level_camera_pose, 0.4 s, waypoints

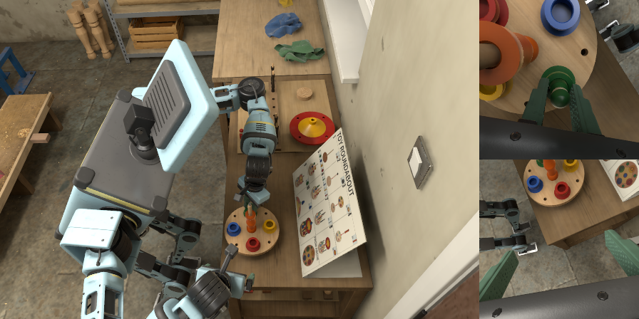R -87 935 362, 12 84 53, 97 1 -23, 110. L -34 1106 661, -15 98 -10, -61 -1 79, 27. Base. Camera 1190, -5 78 62, 100 6 0
R478734340512584553597501477110 L492776415485598490439499579027 B500500500

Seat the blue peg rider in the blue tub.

L492776415485598490439499579040
